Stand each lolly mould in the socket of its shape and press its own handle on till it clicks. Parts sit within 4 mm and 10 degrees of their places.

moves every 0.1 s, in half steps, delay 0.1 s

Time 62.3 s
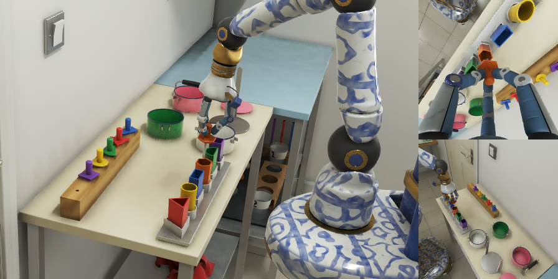C527 R517677614488599501401488505010t500487647i513508646m490505646e578574569

R498520504499502493500
R497524503499502493500
R497526503499500493500
R499534502
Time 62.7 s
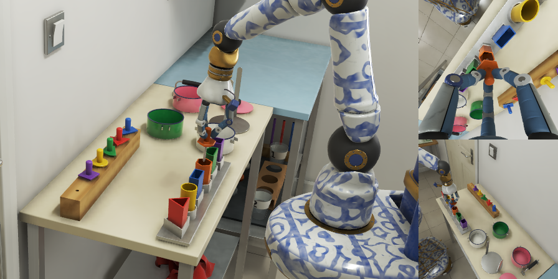C527 R516681614493600500400493507010t500487647i513508646m490505646e572575570

R499544502
R500544500
R502538501
R500530500
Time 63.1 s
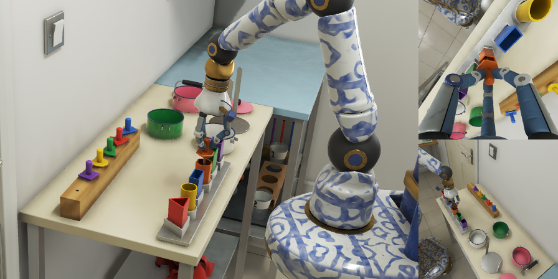C527 R516689615495600500400495506010t500487647i513508646m490505646e566577571

R500524500
R501520498
R500518500
R500518500
